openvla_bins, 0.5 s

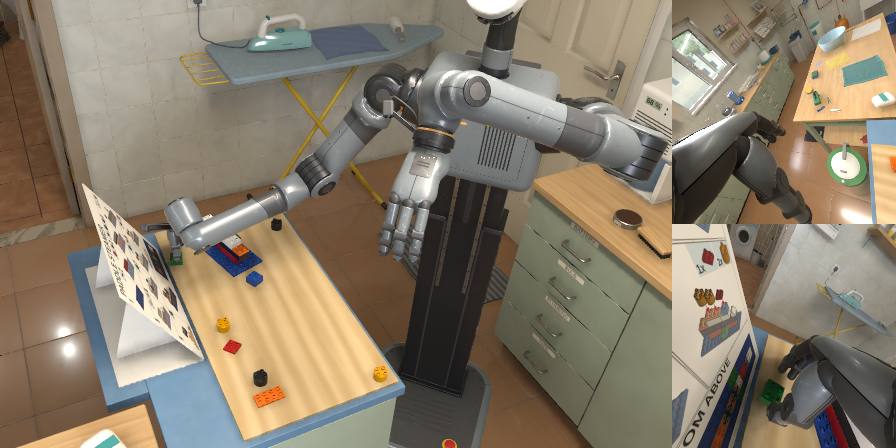R -421 66 1730, -14 78 61, -18 -62 76, 45, tips 17 16 123, 26 77 125, 6 78 124, -13 40 67. L 107 8 1057, -5 79 62, 35 -56 75, 96, tips 17 13 122, 29 -106 123, 6 -107 125, -18 -107 121. Camera 1191, 5 -79 -62

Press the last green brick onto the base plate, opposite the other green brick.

127 139 136 128 128 128 85 128 132 128 127 123 128 128 123 128 128 128 128 128 128 128 128 128 128 255 128 128 128 128 128 128 128 128 128 128 128 128
